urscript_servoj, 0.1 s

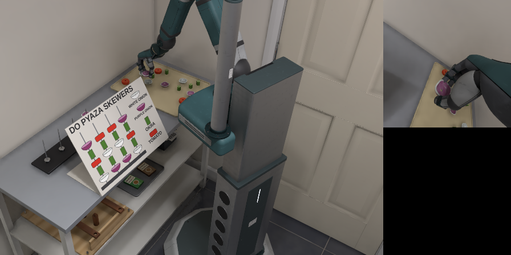R joints -6 28 131 -16 -1, 525 65 206, 0 -1 -100, 99 11 0, 32, tips 15 21 124, 21 68 126, 4 67 125. Torso joints 767. Base. Camera -851 987 1345, 56 -50 -66, -63 -78 5
servoj([-0.1075, 0.4918, 2.2787, -0.2717, -0.0088])
rq_move(169)
set_thumb([0.015, 0.021, 0.124])
set_index([0.021, 0.068, 0.126])
set_middle([0.004, 0.067, 0.125])
set_torso([0.767])
set_base([0.000, 0.000, 0.0000])

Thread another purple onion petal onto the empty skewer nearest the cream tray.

servoj([-0.1799, 0.4323, 2.1996, -0.1350, 0.0022])
rq_move(209)
set_thumb([0.016, 0.030, 0.122])
set_index([0.021, 0.062, 0.124])
set_middle([0.004, 0.065, 0.124])
set_base([0.000, 0.000, -0.0001])
